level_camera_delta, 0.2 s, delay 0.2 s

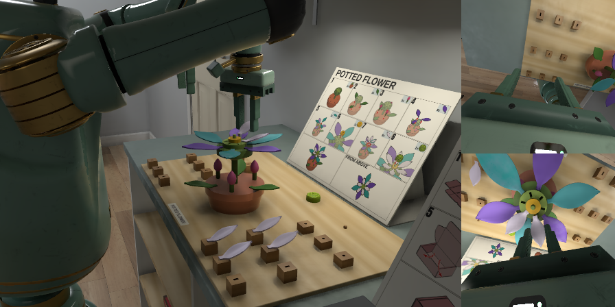R 35 250 928, 2 100 4, -80 -1 59, 26. L -118 203 1140, 1 100 1, 38 1 -93, 70. Base. Camera 434, 0 32 95, 100 1 0

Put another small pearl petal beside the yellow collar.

R500505500500500500491 L500500500 B500500500
